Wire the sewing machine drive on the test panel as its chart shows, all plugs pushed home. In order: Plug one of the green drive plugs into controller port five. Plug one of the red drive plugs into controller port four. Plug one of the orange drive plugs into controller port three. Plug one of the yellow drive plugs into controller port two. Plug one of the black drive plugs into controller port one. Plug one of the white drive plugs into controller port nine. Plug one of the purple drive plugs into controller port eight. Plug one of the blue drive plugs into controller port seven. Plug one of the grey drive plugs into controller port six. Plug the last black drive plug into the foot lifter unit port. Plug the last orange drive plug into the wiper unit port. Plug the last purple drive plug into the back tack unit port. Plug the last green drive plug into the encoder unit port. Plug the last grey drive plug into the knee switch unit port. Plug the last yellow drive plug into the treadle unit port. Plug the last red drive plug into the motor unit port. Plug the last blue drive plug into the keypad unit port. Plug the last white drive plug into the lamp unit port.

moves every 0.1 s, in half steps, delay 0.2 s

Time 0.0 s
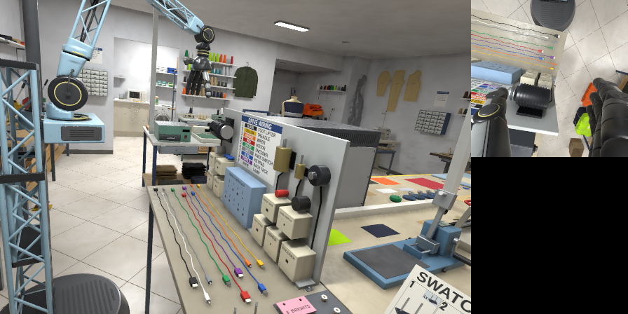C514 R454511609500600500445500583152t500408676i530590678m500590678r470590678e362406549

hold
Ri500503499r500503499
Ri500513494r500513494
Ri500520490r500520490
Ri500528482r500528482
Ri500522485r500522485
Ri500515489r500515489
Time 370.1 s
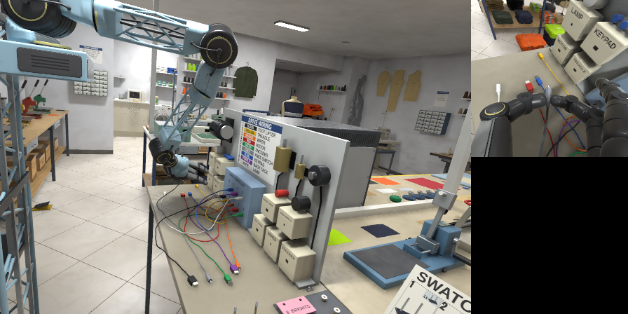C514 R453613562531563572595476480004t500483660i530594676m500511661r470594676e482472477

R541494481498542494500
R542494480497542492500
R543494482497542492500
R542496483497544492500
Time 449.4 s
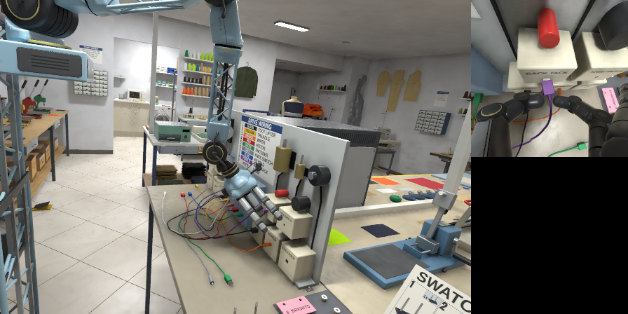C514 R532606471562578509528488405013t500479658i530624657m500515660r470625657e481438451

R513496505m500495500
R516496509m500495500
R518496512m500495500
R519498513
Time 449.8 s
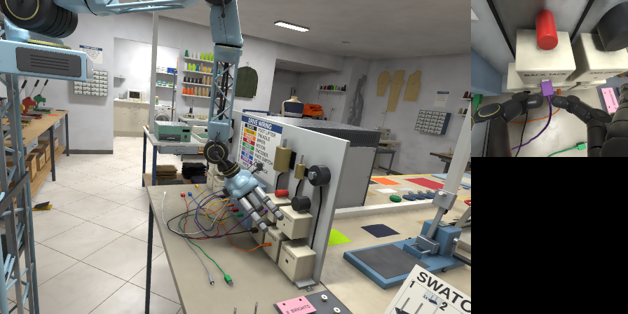C514 R533606470562578508528488405013t500477658i530624657m500513660r470625657e481438451

R521502512
R519504513
R515506511m500496501
R515502511
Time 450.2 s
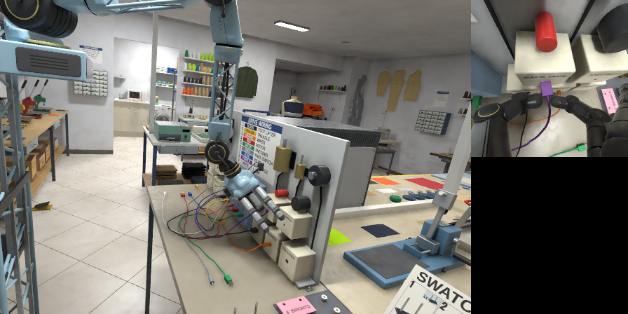C514 R534606471562578508528488405012t500476658i530624657m500511659r470625657e481438451

R514500510
R508498509
R503498505
R501498504m500497502
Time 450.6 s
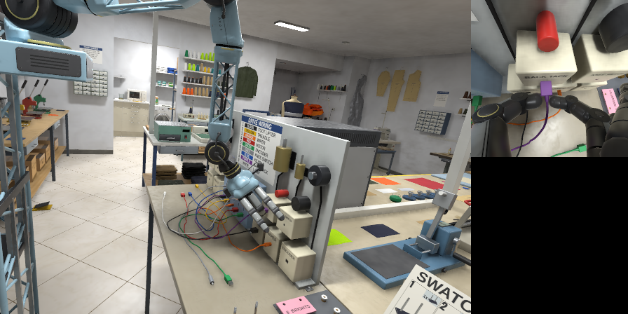C514 R534606471562578508528488405011t500475658i530624657m500510658r470625657e481438452

R498500504t500510497i500497503m500492496r500497503
Rt500517493i500494505m500482488r500493506
Rt500522489i500493506m500474480
Rt500519490i500492506m500476483r500493506
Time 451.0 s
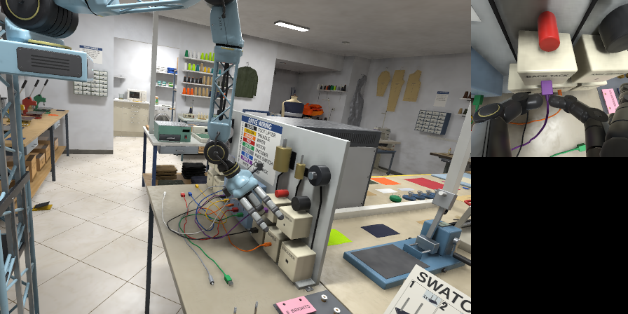C514 R533606471562578509528488405008t500478658i530624658m500508659r470624657e481438451

Rt500521488i500492506m500473480r500492506
Ri500492506m500472480r500492506
Rt500519489i500496503m500475482r500495503
Rt500509495i500504497m500490492r500504497
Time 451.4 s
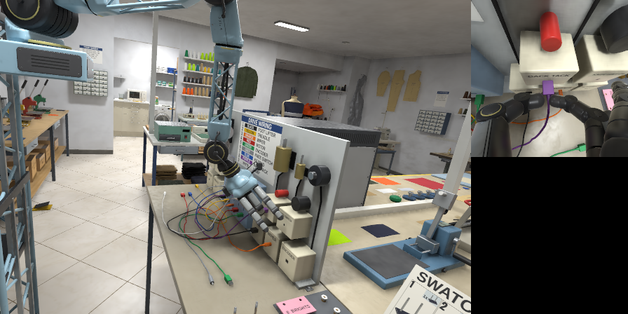C514 R533606472562578509529488405007t500479659i530614665m500509660r470615665e481438451

Rt500498499i500511491m500507498r500511491
Rt500494501i500513490m500514500r500513490
Rt500493501m500516501
Rt500494500m500512502
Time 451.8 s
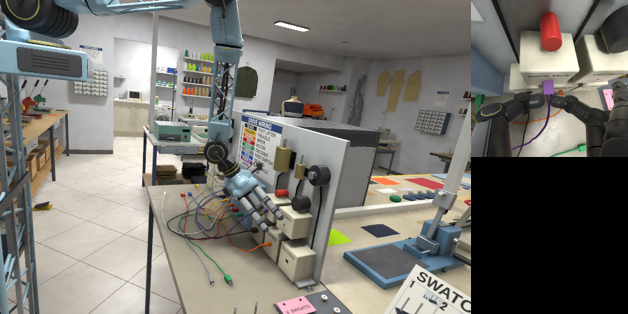C514 R533606472562578509529488405009t500479658i530618662m500511658r470618662e481438451

Rt500498499m500504500
hold
Rm500499500
hold
hold
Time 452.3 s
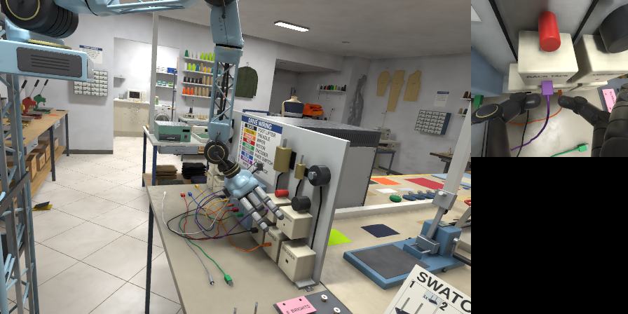C514 R533606471562578509528488405027t500474658i530625657m500524660r470625657e481438452

hold
hold
hold
R497500500
R494500502498500501500
R493500500
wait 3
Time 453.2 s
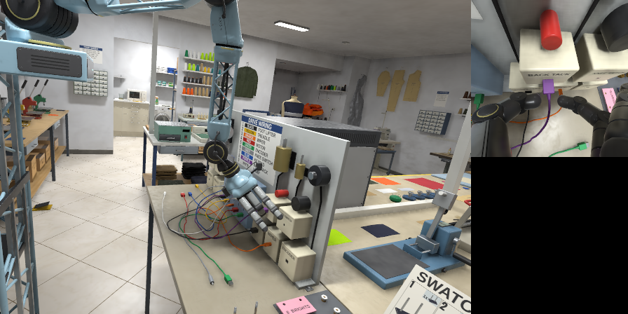C514 R532606472562578508528488405027t500474658i530625657m500524660r470625657e481438452

R488490494500504500500m500498500
R475480486499510498500t500502499i500497502m500495498r500498502
R456464472499518498500t500501500i500499500m500499500r500499500
R445458463499524498500
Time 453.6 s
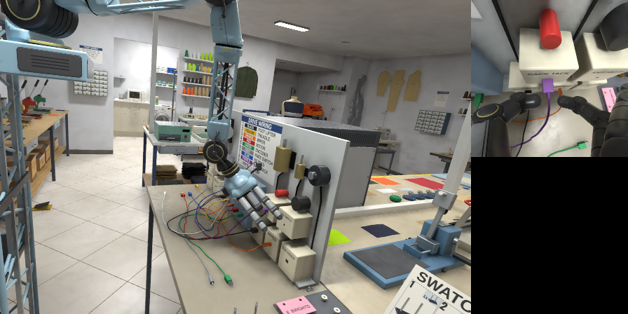C514 R531606471562578508527488405027t500474658i530625657m500524660r470625657e481437452

R440458456499530498500i500502498m500502501r500501499
R444466454498536497500r500505496e492472520
R454484459498540497500r500505496e498488528
R469500466498540497500e503506532
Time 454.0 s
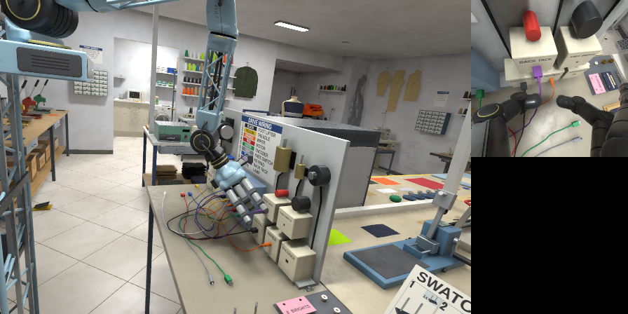C514 R522598464563578498512487402024t500475658i530624657m500522660r470620661e479430453

R484516470498540497500
R492524474496542498500
R494528477497542500500
R494528477496540498500
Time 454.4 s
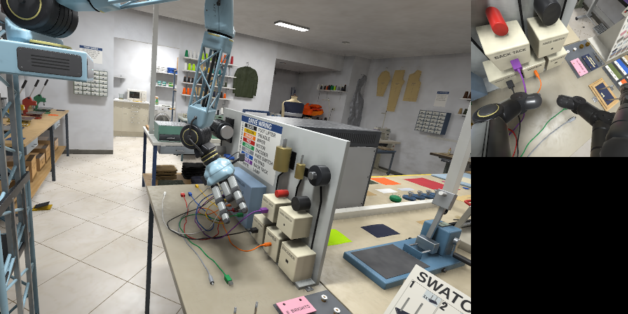C514 R515597456562576480485487402025t500475658i530625657m500523660r470624658e479429457

R495528475496540498500
R495528475496540498500
R497526475497540500500
R496526476497540500500
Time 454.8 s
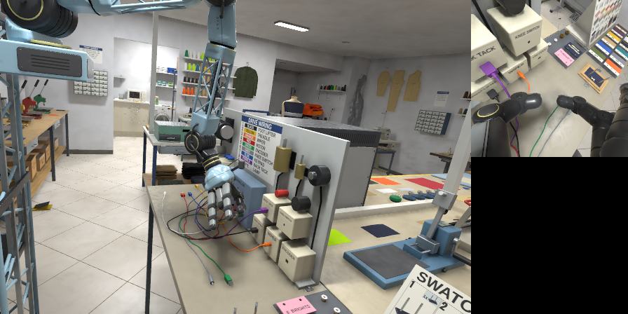C514 R513602450555575463458486410025t500475658i530625657m500523660r470623658e480436462

R495528475497540500500
R495530475494540499500
R495534475494540499500
R493542476496540501500
